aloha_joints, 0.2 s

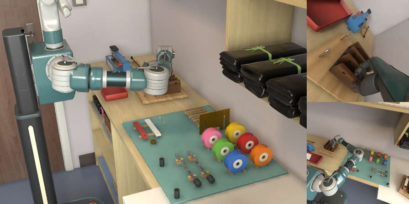R joints 83 18 -86 85 85 -51 -28, 581 133 84, 28 -1 -96, 3 100 0, 8, tips 15 35 124, 23 58 125, 7 57 125, -10 43 56, -22 42 51. Torso joints 592. Base. Camera -57 -1569 833, 28 86 -43, 94 -33 -4
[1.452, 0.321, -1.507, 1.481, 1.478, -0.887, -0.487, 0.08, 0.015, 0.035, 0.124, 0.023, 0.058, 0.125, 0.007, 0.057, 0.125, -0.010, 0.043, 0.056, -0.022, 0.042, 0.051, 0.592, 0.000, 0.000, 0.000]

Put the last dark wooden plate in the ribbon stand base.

[1.447, 0.324, -1.514, 1.481, 1.475, -0.873, -0.491, 0.00, 0.016, 0.046, 0.121, 0.023, 0.053, 0.123, 0.006, 0.051, 0.122, -0.010, 0.044, 0.055, -0.022, 0.042, 0.051, 0.591, 0.000, 0.000, 0.000]
